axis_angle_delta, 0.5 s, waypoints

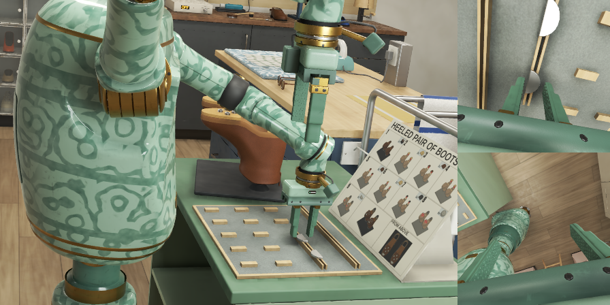R 319 -352 432, 0 0 -100, 0 -100 0, 110. L 460 183 41, -1 1 -100, -98 -20 1, 30. Base. Camera 84 -1454 702, 11 95 -28, 99 -8 10

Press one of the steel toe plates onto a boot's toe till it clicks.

right position: 0.0 0.0 0.0; rotation: -0.91 -0.38 0.12 0.1
left position: 0.0 0.0 -0.8; rotation: -0.31 -0.95 0.11 0.1
base: 0.0 0.0 0.0
